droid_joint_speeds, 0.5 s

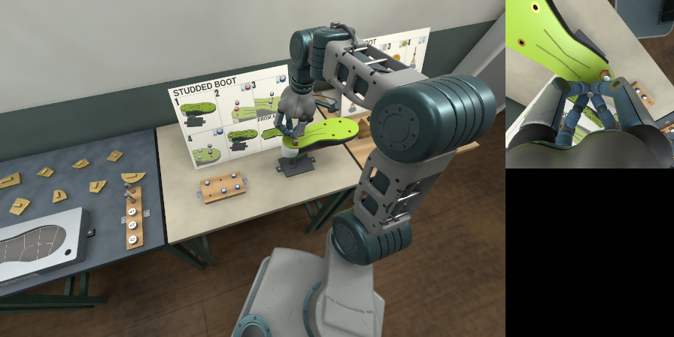R joints -8 -37 9 98 0 73 -85, 478 278 992, 0 0 -100, -64 77 0, 11, tips 0 -14 157, 15 0 158, 0 16 157, -15 0 157. Torso joints 535. Base. Head 25 57. Camera 3 192 1494, 49 23 -84, 43 -90 0

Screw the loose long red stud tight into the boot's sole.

[-0.24, 0.33, -0.08, 0.10, 0.01, -0.03, 1.94, 1.00, 0.000, 0.000, 0.000, 0.000, 0.000, 0.000, 0.000, 0.000, 0.000, 0.000, 0.000, -0.002, 0.000, 0.000, 0.000, 0.000, 0.00, 0.00]
